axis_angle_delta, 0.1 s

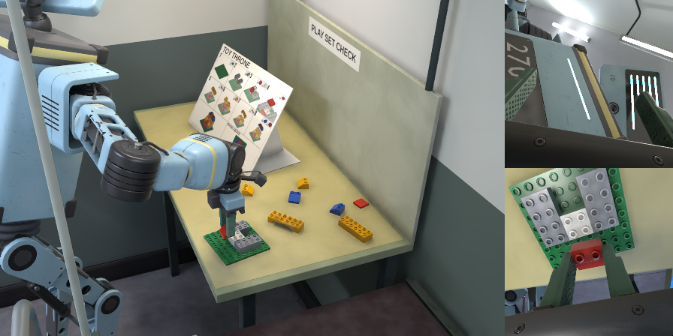R 222 -530 69, -1 0 -100, -39 -92 1, 30. L 233 109 240, -4 -82 57, 63 42 65, 110. Base. Camera -590 -1353 987, 62 57 -54, 67 -74 0

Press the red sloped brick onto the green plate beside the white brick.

right position: -0.1 0.3 -0.6; rotation: 0.01 0.01 1.00 4.8; gripper: 0.0
left position: 0.0 0.0 0.0
